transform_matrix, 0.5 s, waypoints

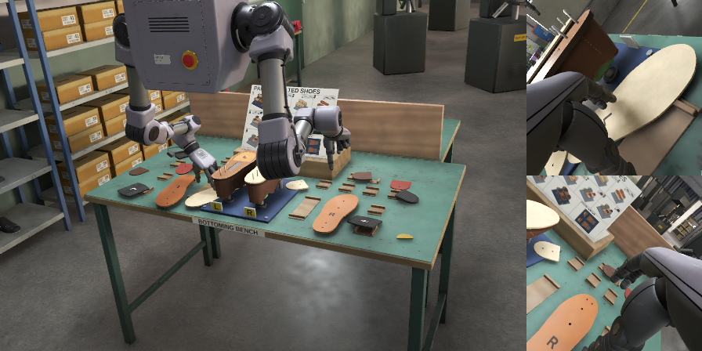R 306 -290 220, 16 0 -99, 97 18 16, 83, tips 15 -2 125, 25 96 126, 5 96 125, -11 40 66, -27 38 59. L 352 259 29, 12 -8 -99, 30 95 -4, 96, tips 15 12 123, 26 -105 125, 5 -106 126, -11 -40 66, -27 -37 59. Base. Camera -1135 -812 837, 80 44 -40, 45 -89 -7
right matrix: -0.180 0.971 0.159 0.306 0.983 0.183 -0.002 -0.290 -0.031 0.156 -0.987 0.220; gripper: 0.083; thumb: 0.015 -0.002 0.125; index: 0.025 0.096 0.126; middle: 0.005 0.096 0.125; ring: -0.011 0.040 0.066; little: -0.027 0.038 0.059
left matrix: -0.947 0.297 0.120 0.352 0.288 0.954 -0.083 0.259 -0.139 -0.044 -0.989 0.029; gripper: 0.096; thumb: 0.015 0.012 0.123; index: 0.026 -0.105 0.125; middle: 0.005 -0.106 0.126; ring: -0.011 -0.040 0.066; little: -0.027 -0.037 0.059
base: 0.000 0.000 0.000

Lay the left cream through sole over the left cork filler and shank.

right matrix: -0.180 0.971 0.159 0.306 0.983 0.183 -0.002 -0.289 -0.031 0.156 -0.987 0.220; ring: -0.012 0.040 0.065
left matrix: -0.947 0.298 0.120 0.352 0.289 0.954 -0.083 0.259 -0.139 -0.044 -0.989 0.035; index: 0.026 -0.106 0.125; middle: 0.005 -0.106 0.125
